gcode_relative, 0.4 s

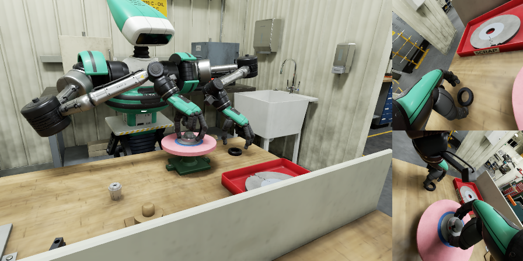R 450 -4 107, 4 -1 -100, 74 67 2, 48, tips 15 13 125, 23 75 126, 6 76 125, -10 43 56, -22 42 51. L 457 194 42, -1 0 -100, -81 -59 1, 64, tips 15 -8 124, 23 -87 126, 6 -86 125, -10 -40 66, -22 -39 60. Base. Camera 1045 -377 365, -79 52 -33, 55 84 2

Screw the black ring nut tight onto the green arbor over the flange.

T1 G91 G1 X-0.6 Y-0.2 Z21.0 A0.0 B0.0 C0.0 S69.0
T1 M100 (thumb) -0.3 -7.8 0.0
T1 M100 (index) -0.1 12.1 0.0
T1 M100 (middle) 0.0 10.5 0.0
T1 M100 (ring) 0.6 -1.8 5.2
T1 M100 (little) -0.4 -1.2 4.1
T2 G91 G1 X0.5 Y0.0 Z-17.0 A0.0 B0.1 C-0.8 S63.7
